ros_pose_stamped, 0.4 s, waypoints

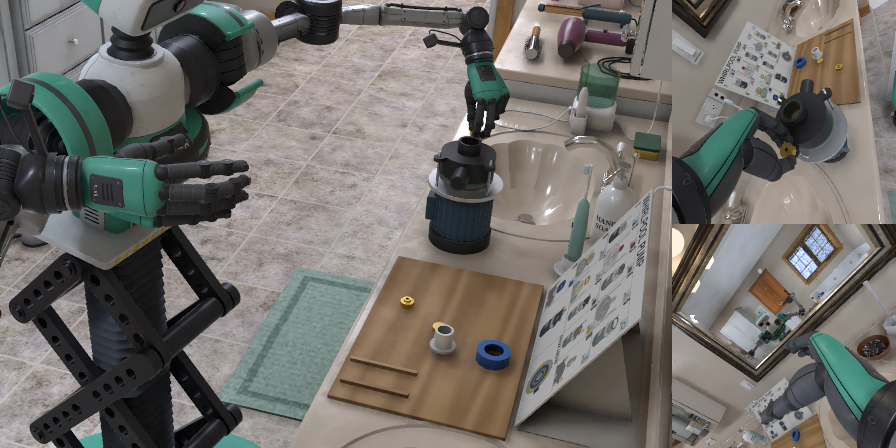R 426 -334 585, 31 95 -4, 95 -31 6, 96, tips 15 -12 123, 21 106 124, 4 106 125, -13 107 122, -28 104 102. L 388 639 227, -1 1 -100, -72 70 1, 17, tips 17 -30 124, 24 -62 125, 7 -63 125, -10 -41 58, -21 -40 52. Base. Camera 1016 -1106 1077, -41 75 -51, 87 50 4
right_pose: {position: {x: 0.4258, y: -0.3340, z: 0.5849}, orientation: {x: -0.570, y: -0.442, z: -0.573, w: 0.389}}
right_gripper: {position: 0.0960}
right_thumb: {thumb_x: 0.0149, thumb_y: -0.0120, thumb_z: 0.1231}
right_index: {index_x: 0.0211, index_y: 0.1056, index_z: 0.1242}
right_middle: {middle_x: 0.0039, middle_y: 0.1063, middle_z: 0.1253}
right_ring: {ring_x: -0.0125, ring_y: 0.1067, ring_z: 0.1216}
right_little: {little_x: -0.0281, little_y: 0.1044, little_z: 0.1022}
left_pose: {position: {x: 0.3879, y: 0.6388, z: 0.2274}, orientation: {x: 0.390, y: -0.921, z: -0.006, w: 0.001}}
left_gripper: {position: 0.0169}
left_thumb: {thumb_x: 0.0166, thumb_y: -0.0304, thumb_z: 0.1240}
left_index: {index_x: 0.0242, index_y: -0.0617, index_z: 0.1252}
left_middle: {middle_x: 0.0065, middle_y: -0.0628, middle_z: 0.1250}
left_ring: {ring_x: -0.0095, ring_y: -0.0406, ring_z: 0.0575}
left_little: {little_x: -0.0211, little_y: -0.0399, little_z: 0.0524}
base: {forward: 0.0000, left: 0.0000, turn_left: 0.000}

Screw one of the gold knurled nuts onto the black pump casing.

right_pose: {position: {x: 0.4263, y: -0.3342, z: 0.5842}, orientation: {x: -0.570, y: -0.443, z: -0.572, w: 0.389}}
left_pose: {position: {x: 0.3869, y: 0.6405, z: 0.2294}, orientation: {x: 0.194, y: -0.981, z: -0.002, w: 0.005}}
left_gripper: {position: 0.0026}
left_thumb: {thumb_x: 0.0167, thumb_y: -0.0488, thumb_z: 0.1181}
left_index: {index_x: 0.0220, index_y: -0.0525, index_z: 0.1222}
left_middle: {middle_x: 0.0060, middle_y: -0.0534, middle_z: 0.1211}
left_ring: {ring_x: -0.0101, ring_y: -0.0421, ring_z: 0.0561}
left_little: {little_x: -0.0210, little_y: -0.0404, little_z: 0.0520}
base: {forward: 0.0000, left: 0.0001, turn_left: 0.001}
